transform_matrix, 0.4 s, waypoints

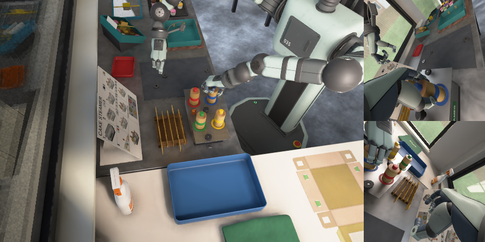R 603 -223 200, -1 -1 -100, 60 80 -1, 24, tips 13 14 91, 13 64 92, 5 36 62, -8 34 56. L 464 -61 132, 1 0 -100, -47 88 -1, 29, tips 13 -18 104, 20 -60 105, 5 -60 105, -8 -34 54. Base. Camera 968 436 929, -33 -46 -82, -84 54 4
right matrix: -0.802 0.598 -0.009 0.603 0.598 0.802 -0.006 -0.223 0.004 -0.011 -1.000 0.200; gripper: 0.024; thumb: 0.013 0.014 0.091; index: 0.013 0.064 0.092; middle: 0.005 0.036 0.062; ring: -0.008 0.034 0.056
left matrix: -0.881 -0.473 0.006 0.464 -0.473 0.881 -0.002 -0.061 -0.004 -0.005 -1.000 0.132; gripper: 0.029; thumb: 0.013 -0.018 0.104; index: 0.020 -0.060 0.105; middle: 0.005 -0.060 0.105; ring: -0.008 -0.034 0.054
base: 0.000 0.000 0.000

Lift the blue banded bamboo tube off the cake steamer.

right matrix: -0.802 0.598 -0.009 0.603 0.598 0.802 -0.006 -0.223 0.004 -0.010 -1.000 0.200; thumb: 0.013 0.014 0.090; index: 0.013 0.065 0.092; middle: 0.006 0.036 0.063
left matrix: -0.881 -0.473 0.006 0.463 -0.473 0.881 -0.002 -0.061 -0.004 -0.005 -1.000 0.137; gripper: 0.014; thumb: 0.016 -0.045 0.096; index: 0.018 -0.045 0.101; middle: 0.005 -0.047 0.101; ring: -0.008 -0.034 0.051
